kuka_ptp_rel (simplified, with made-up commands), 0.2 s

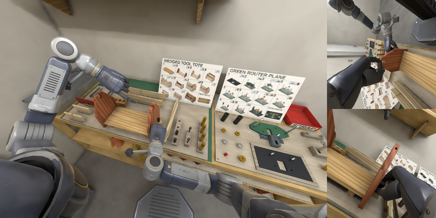R joints -3 23 -79 99 -46 -85 84, 413 108 83, 55 15 -82, 84 -3 55, 0, tips 16 36 124, 16 56 126, 7 45 63, -10 43 56, -22 41 51. L joints 60 75 -51 89 107 -100 -99, 478 248 288, 54 -18 -82, 49 86 12, 0, tips 33 -78 94, 29 -110 122, 5 -40 64, -9 -37 59, -22 -37 55. Torso joints 626. Base. Head 9 49. Camera 110 14 624, 65 10 -75, 15 -99 0

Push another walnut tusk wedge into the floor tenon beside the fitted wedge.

R: PTP_REL {A1 -0.11, A2 -0.02, A3 -0.01, A4 -0.06, A5 -0.05, A6 -0.06, A7 0.10}
